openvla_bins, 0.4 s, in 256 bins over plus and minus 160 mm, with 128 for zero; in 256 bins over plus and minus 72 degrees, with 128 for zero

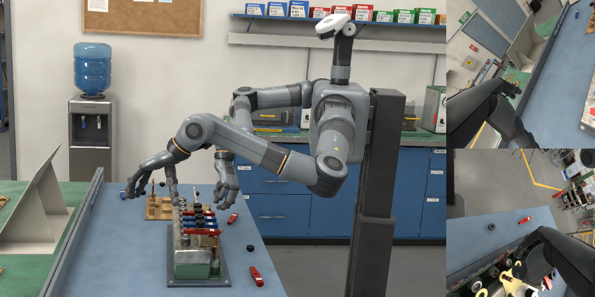R -10 175 1709, -42 86 30, 47 48 -74, 20, tips 17 29 123, 25 65 124, 6 65 124, -13 40 66. L -178 127 1382, -12 99 8, 92 14 -36, 96, tips 17 13 122, 29 -106 123, 6 -107 125, -18 -107 121. Base. Camera 719, 5 -97 -23

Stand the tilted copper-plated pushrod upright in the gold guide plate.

142 140 114 138 133 155 52 128 128 128 128 128 128 128 128 128 128 128 128 128 128 128 128 128 128 255 128 128 128 128 128 128 128 128 128 128 128 128 128 128 128
